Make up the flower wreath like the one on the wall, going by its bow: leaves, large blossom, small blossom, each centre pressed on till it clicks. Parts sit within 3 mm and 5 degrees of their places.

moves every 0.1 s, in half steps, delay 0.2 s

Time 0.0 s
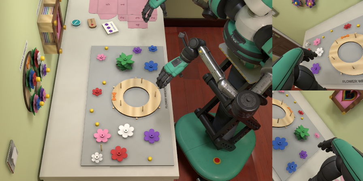C551 R529816640500600500409500459096t515488623i521606624m504606625r487607622l472604602e610823667 L541814529500600500592500540096t515512623i521394624m504394625r487393622l472396602e608781466

hold
B502501495
B507505483
B514510467
B520515451
B525518440
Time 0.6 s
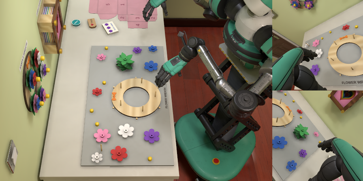C551 R531816643500600500407500464096t515488623i521606624m504606625r487607622l472604602e613823665 L538814532500600500594500535096t515512623i521394624m504394625r487393622l472396602e601781465

B528520433
R498500499 L498500499 B530520431
B529519432
B525517439
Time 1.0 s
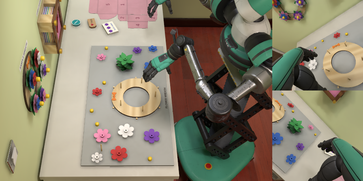C551 R538816649500600500402500482096t515488623i521606624m504606625r487607622l472604602e623823656 L524814539500600500599500517096t515512623i521394624m504394625r487393622l472396602e573781463

B520515450
B514511465
B507506482
hold
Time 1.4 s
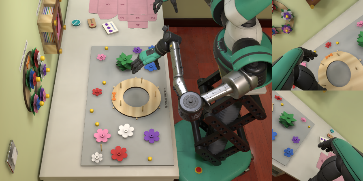C551 R544816655500600500400500497096t515488623i521606624m504606625r487607622l472604602e630823648 L513814548501600500600499501096t515512623i521394624m504394625r487393622l472396602e551781464

hold
hold
hold
hold
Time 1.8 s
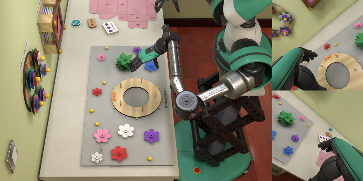C551 R545816655500600500400500498096t515488623i521606624m504606625r487607622l472604602e631823648 L514814549500600500600500501096t515512623i521394624m504394625r487393622l472396602e550781465

hold
Li499500500m500509500r500502501
Li497500500m500530494r500525500l501510505
Li495500500m501553474r501555484l504540505
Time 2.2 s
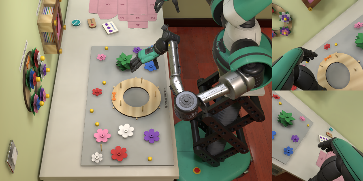C551 R545816655500600500400500498096t515488623i521606624m504606625r487607622l472604602e631823648 L513814548500600500600500501096t515512623i521394624m504395625r487393622l472396602e550781465

Li495500500m502552453r502560458l507563484
Lm502532456r502540445l506553458
Lr501514460l502526457
Lm501501492r501502483l501504471
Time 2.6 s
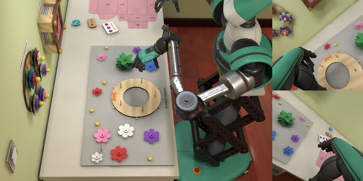C551 R545816655500600500400500498096t515488623i521606624m504606625r487607622l472604602e631823648 L513814548500600500600500501072t515512623i516395624m506455583r489458584l478458589e550781465

Lm500500498r501500496l500499489
hold
Lr500500499l501500498
hold
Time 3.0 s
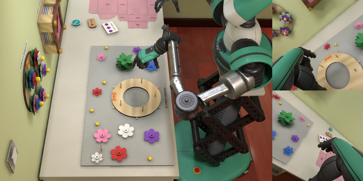C551 R545816655500600500400500498096t515488623i521606624m504606625r487607622l472604602e631823648 L513814548500600500600500501072t515512623i515395624m506456575r490460566l479461560e550781465

Rm500499500
Ri498500500m500488501r500494501l500499500
Ri496500500m500457488r500467498l502482507
Ri495500500m502442464r502438474l505451500
Rm502455454r502444453l507437475
Ri498500500m502478464r503467451l505454453
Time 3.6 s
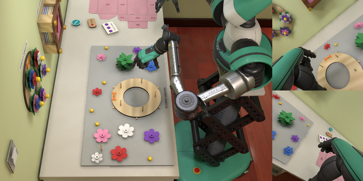C551 R545816655500600500400500498089t515488623i518605624m504578621r487586622l473595606e631823648 L513814548500600500600500501072t515512623i515395624m506456575r490460566l479461560e550781465

Rr502492471l503482460
Rm500498493l500499479
Rm500500495l501500496
Rr500501496l501501496
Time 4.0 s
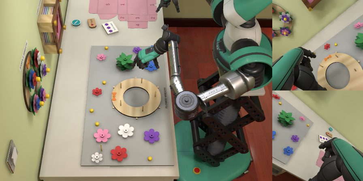C551 R545816655500600500400500498072t515488623i516605624m506543578r490540571l478538564e631823648 L513814548500600500600500501072t515512623i515395624m506456575r490460566l479461560e550781465

hold
Rr500500498l500500498
Rr500500499l500500499 L496502495
L484512480497502496500
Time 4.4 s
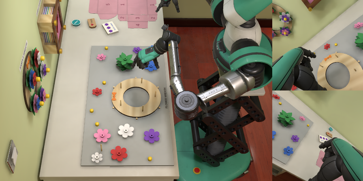C551 R545816655500600500400500498072t515488623i516605624m506544574r490540567l479539560e631823648 L513814548500600500600500501072t515512623i515395624m506456575r490460566l479461560e550781465

L467528456497504494500e516490468
L449542428496504491500e525480447
L435550395496504491500e537478434
L427556365498504492500e552482424
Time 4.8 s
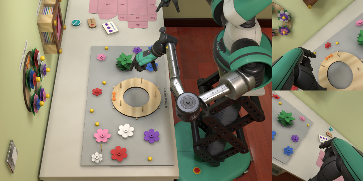C551 R545816655500600500400500498072t515488623i516605624m506544574r490540567l479539559e631823648 L508818542503600498600496499072t515512623i515395624m506456575r490460566l479461560e553779458

L427552340501504494500e563478421
L433548320504500497500e571476423
L446540309503498502500e577480428
L460528310504496509500e578482438
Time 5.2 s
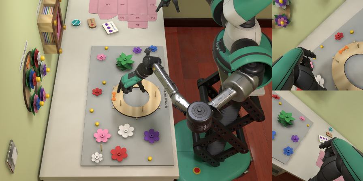C551 R545816655500600500400500498072t515488623i516605624m506544574r490540567l479539559e631823648 L493830512509599497599490496072t515512623i515395624m506456575r490460566l479461560e565774442

L474520325503494511500e574484450
L486510353502494513500e559486464
L495506390501494510500e546492475
L499504436499496506500
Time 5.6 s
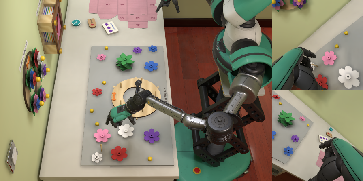C551 R545816655500600500400500498072t515488623i516605624m506544574r490540567l479539559e631823648 L484836474504600500600496499072t515512623i515395624m506456575r490460566l479461560e581771430

L500500475
hold
hold
hold
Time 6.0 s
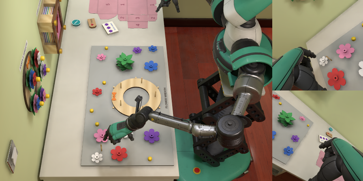C551 R545816655500600500400500498072t515488623i516605624m506544574r490540567l479539559e631823648 L483836462500600500600500501072t515512623i515395624m506456575r490460566l479461560e584770429

hold
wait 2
L501500503
hold
hold
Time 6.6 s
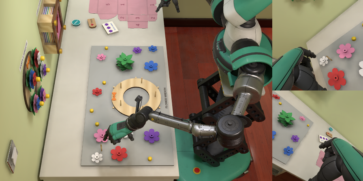C551 R545816655500600500400500498072t515488623i516605624m506544574r490540567l479539559e631823648 L483836462500600500600500501072t515512623i515395624m506456575r490460566l479461560e584770429

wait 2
L500498500
hold
R498500499
R492498493499498502500
R483498486496498503500
R476498477494496503500
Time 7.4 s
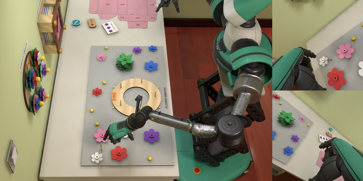C551 R544816655500600500400500498072t515488623i516605624m506544574r490540567l479539559e630823648 L484836462500600500600500501072t515512623i515395624m506456575r490460566l479461560e584770429

R466496470493494505500e473506503
R458494460492492507500e464506503
R451492452490492506500e460504503
R446490445489492508500e454502504
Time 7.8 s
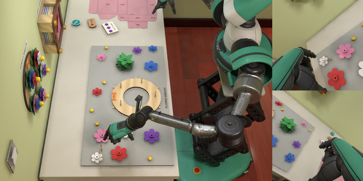C551 R537815648497600494400496494072t515488623i516605624m506544574r490540567l479539559e625823649 L484836462500600500600500501072t515512623i515395624m506456575r490460566l479461560e584771429

R442486436489490508500e451502505
R441484426489488508500e445500504
R440480418489486508500e442496504
R441482412487486507500e441494504
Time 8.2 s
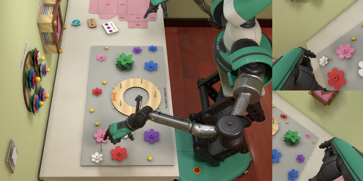C551 R525812634493599486401491487072t515488623i516605624m506544574r490540567l479539559e614823651 L484836462500600500600500501072t515512623i515395624m506456575r490460566l479461560e584770429

R444480407487486507500e438490504
R450478401490486506500e437484506
R455480399491486504500e435478505
R460484400494486503500e435474505
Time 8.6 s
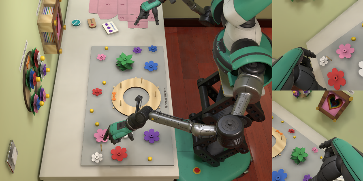C551 R513809614491597478404486477072t515488623i516605624m506544574r490540567l479539559e600820652 L484836462500600500600500501072t515512623i515395624m506456575r490460566l479461560e584770429

R463490402496488503500e437468506
R470496405498490499500e442464506
R476500411499492497500e445458508
R479508422501494498500e449454508
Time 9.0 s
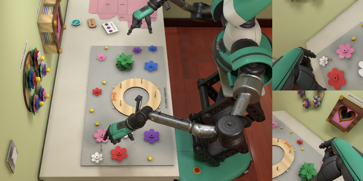C551 R505807593493597475406486469072t515488623i516605624m506544574r490540567l479539559e586813654 L484836462500600500600500501072t515512623i515395624m506456575r490460566l479461560e584770429

R483516433504496497500e456454510
R485524446506498497500e459450512
R485530457506502497500e464448512
R484534471508504498500e470448513
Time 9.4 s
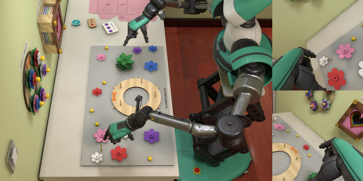C551 R501810579497598479407490465072t515488623i516605624m506544574r490540567l479539559e576803656 L484836462500600500600500501072t515512623i515395624m506456575r490460566l479461560e584770429

R485536487509508496500e475448511
R484538500509510496500e482446513
R482540513508512498500e486448513
R480540523510512499500e490452513
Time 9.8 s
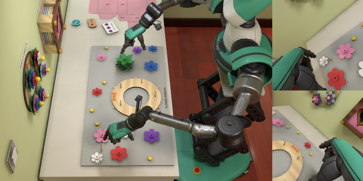C551 R498819576499599486405495470072t515488623i516605624m506544574r490540567l479539559e570792658 L484836462500600500600500501072t515512623i515395624m506456575r490460566l479461560e584770429

R481540530510514499500e493456512
R481536538508514498500e496456511
R483532543508514498500e499462511
R483528548507516499500e501466510
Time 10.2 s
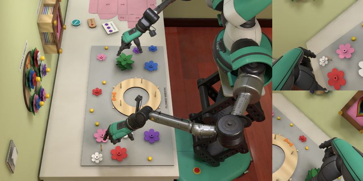C551 R494827583500600493402498479072t515488623i516605624m506544574r490540567l479539559e569782661 L484836462500600500600500501072t515512623i515395624m506456575r490460566l479461560e584770429

R485524547505516498500e505468512
R486522545504514500500e504470509
R488518542504512500500e503476506
R491514536504510500500e505480507
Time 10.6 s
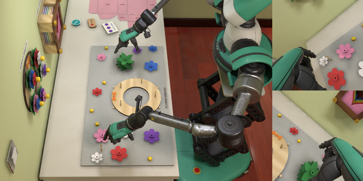C551 R491833593500600497400500490072t515488623i516605624m506544574r490540567l479539559e569775663 L484836462500600500600500501072t515512623i515395624m506456575r490460566l479461560e584770429

R493512533503510499500e503484504
R494508527503508499500e504488505
R496504519502504501500e502492501
R499504511
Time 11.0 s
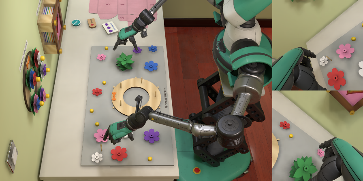C551 R489836601500600500400500497072t515488623i516605624m506544574r490540567l479539559e570772664 L484836462500600500600500501072t515512623i515395624m506456575r490460566l479461560e584770429

R500500504500502500500
hold
hold
hold
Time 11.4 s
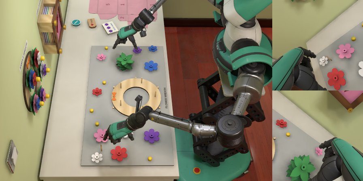C551 R489836602500600500400500499072t515488623i516605624m506544574r490540567l479539559e571771664 L484836462500600500600500501072t515512623i515395624m506456575r490460566l479461560e584770429

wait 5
R500506500t500502501i500498501
R500510500t500507501i499493501
R500512500500498500500t500512501i499489501
R500512500t500514501i500488501
R501512503i500487493
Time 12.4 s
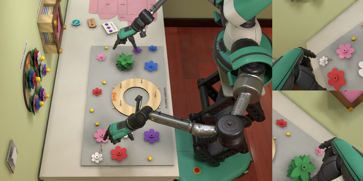C551 R489838602500600500400500499067t515491624i515600625m506544574r490540567l479539559e570772664 L484836462500600500600500501072t515512623i515395624m506456575r490460566l479461560e584770429

R501510503i500487487
R499510502t500501497i501488483
R500510500t500504493i501490488
R500514500t500510486i501490494
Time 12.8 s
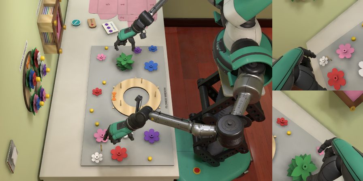C551 R489840602500600500400500498044t515504625i515582616m506544574r490540567l479539559e570773664 L484836462500600500600500501072t515512623i515395624m506456575r490460566l479461560e584770429

R500516500502498501500t500511484i501491499
R500518500t501511487i501495500
R500518500500498500500t501510494i500497500
R499516502t501509498i500499500
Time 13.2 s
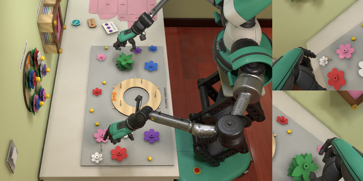C551 R489843602500600501400500497028t516515610i517570608m506544574r490540567l479539559e570774664 L484836462500600500600500501072t515512623i515395624m506456575r490460566l479461560e584770429

R499516502500498500500t500503499i501494498m500500499r500500499
R500518500t500498500i500499500m501500500
R500518500t501502500m500500501
R499514502t501505499i501496499m500500499r500500499
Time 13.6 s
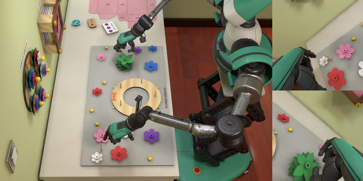C551 R489847603500600500400500496017t517523606i517567607m506544573r490540566l479539559e570775663 L484836462500600500600500501072t515512623i515395624m506456575r490460566l479461560e584770429

R499510502500498500500t500501500i500501500m500500501r499500500
R500508500t500501500
R500508500m500500501r500500501
R500508500
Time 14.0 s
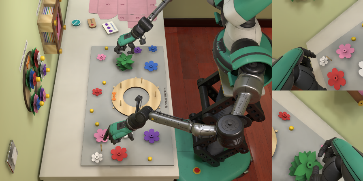C551 R488850603500600500400500495015t517525606i518566607m506544574r490540566l479539559e570776663 L484836462500600500600500501072t515512623i515395624m506456575r490460566l479461560e584770429

R500508500
R500508500
R502508501
hold
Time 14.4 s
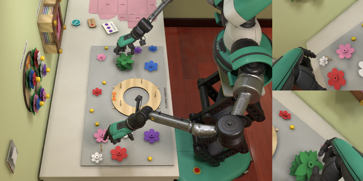C551 R488852603500600500400500495016t517526606i517568607m506544574r490540566l479539559e569777663 L484836462500600500600500501072t515512623i515395624m506456575r490460566l479461560e584770429

hold
hold
hold
hold
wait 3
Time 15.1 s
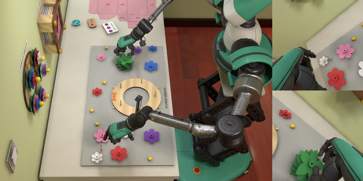C551 R489853603500600500400500495016t517526606i517568607m506544574r490540566l479539559e569777663 L484836462500600500600500501072t515512623i515395624m506456575r490460566l479461560e584770429

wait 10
R503500499
R504500497
R504510497
R501518498e495500497
R501514498
hold
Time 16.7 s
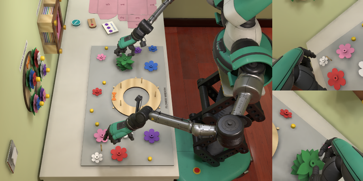C551 R489855603500600500400500495016t517526606i517568607m506544574r490540566l479539559e569778662 L484836462500600500600500501072t515512623i515395624m506456575r490460566l479461560e584770429

hold
hold
hold
hold
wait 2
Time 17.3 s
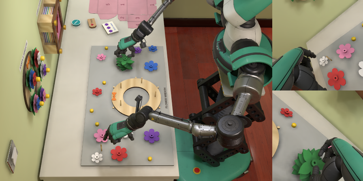C551 R489856602500600500400500495016t517526606i517568607m506544574r490540566l479539559e569778662 L484836462500600500600500501072t515512623i515395624m506456575r490460566l479461560e584771429

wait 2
R500502500t500501500
R499514502t500505500i500495500
R499526502
R499524502
R500512500499500502500i500495500
Rt500501500
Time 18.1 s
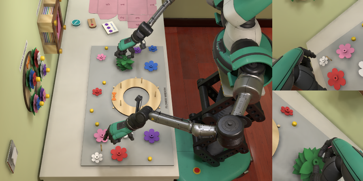C551 R489859603500600500400500495010t517530607i518564608m506543574r490540566l479539559e568779661 L484836462500600500600500501072t515512623i515395624m506456575r490460566l479461560e584771429

Rt500502500i500498500
Rt500499499r500500499
Rm500500498r500500498l500500499
Rt500501499i500498499m500500497r500500497l500500498
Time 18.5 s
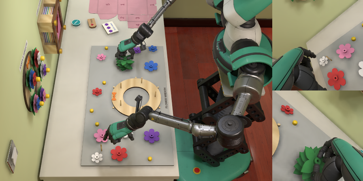C551 R489860602500600500400500495007t517531607i518562608m506543574r490540566l479539559e568780661 L484836462500600500600500501072t515512623i515395624m506456575r490460566l479461560e584771429

hold
R500500500m500500498r500501498
Ri500498500
hold
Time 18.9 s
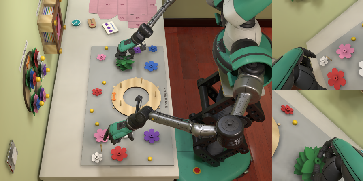C551 R489860603500600500400500495007t517531606i518561608m506543572r490540564l479539557e568780661 L484836462500600500600500501072t515512623i515395624m506456575r490460566l479461560e584771429

Rl500501499
hold
hold
R502492497
R505482491
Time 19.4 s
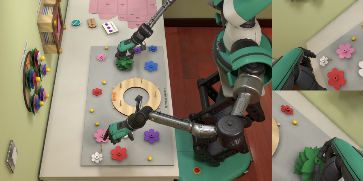C551 R489860603500600500400500495007t517531606i518561608m506543571r490541563l478540556e568780661 L484836462500600500600500501072t515512623i515395624m506456575r490460566l479461560e584771429

R508476473
R516478451500502500500
R520480431
R525482418e466502467
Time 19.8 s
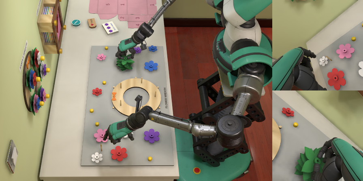C551 R490856599500600500400499495007t517531606i518561608m506543571r490541563l478540556e567779660 L484836462500600500600500501072t515512623i515395624m506456575r490460566l479461560e584771429

R528484408
R529488404501502498500
R530490402
R530490402e459512438
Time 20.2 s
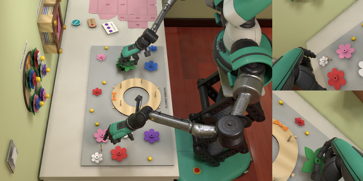C551 R495853581499600500400500496007t517531606i518561608m506543571r490541563l478540556e559781652 L484836462500600500600500501072t515512623i515395624m506456575r490460566l479461560e584771429

R531494403500502500500e461512435
R531496403e464514429
R531498403e467516424
R530498402498502499500e472516420
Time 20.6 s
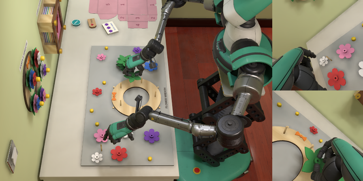C551 R501851560500600500400500497007t517531606i518561608m506543571r490541563l478540556e551784638 L484836462500600500600500501072t515512623i515395624m506456575r490460566l479461560e584771429

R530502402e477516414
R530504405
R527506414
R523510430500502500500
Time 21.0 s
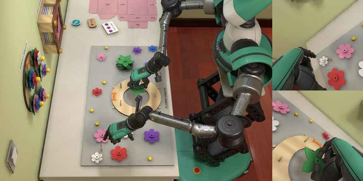C551 R507851538500600500400500498007t517531606i518561608m506543571r490541563l478540556e545787620 L483836462500600500600500501072t515512623i515395624m506456575r490460566l479461560e584770429

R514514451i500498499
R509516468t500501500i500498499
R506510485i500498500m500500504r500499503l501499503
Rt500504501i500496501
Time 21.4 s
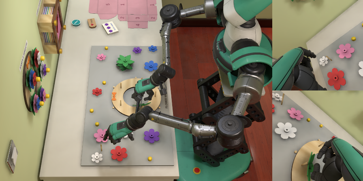C551 R511854525500600500400500499005t517532606i518560607m506543571r490541563l478540556e545791609 L484836462500600500600500501072t515512623i515395624m506456575r490460566l479461560e584770429

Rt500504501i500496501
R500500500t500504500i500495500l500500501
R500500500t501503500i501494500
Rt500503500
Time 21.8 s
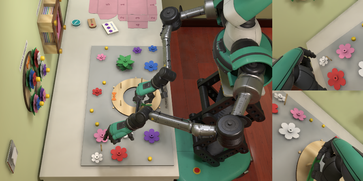C551 R512855524500600500400500499000t517535607i518556608m506543574r490540566l479539559e545791608 L484836462500600500600500501072t515512623i515395624m506456575r490460566l479461560e584770429

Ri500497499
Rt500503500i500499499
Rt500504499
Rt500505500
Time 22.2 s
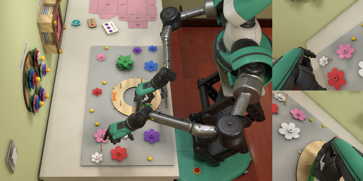C551 R512855524500600500400500499000t517538607i519551608m506543574r490540566l479539559e545791608 L484836462500600500600500501072t515512623i515395624m506456575r490460566l479461560e584770429

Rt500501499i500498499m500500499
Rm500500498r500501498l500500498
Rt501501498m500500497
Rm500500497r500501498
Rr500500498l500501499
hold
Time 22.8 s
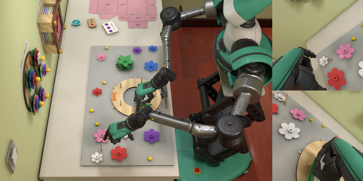C551 R512855524500600500400500499000t518539606i519551608m506544571r490541564l478539558e545791608 L484836462500600500600500501072t515512623i515395624m506456575r490460566l479461560e584770429

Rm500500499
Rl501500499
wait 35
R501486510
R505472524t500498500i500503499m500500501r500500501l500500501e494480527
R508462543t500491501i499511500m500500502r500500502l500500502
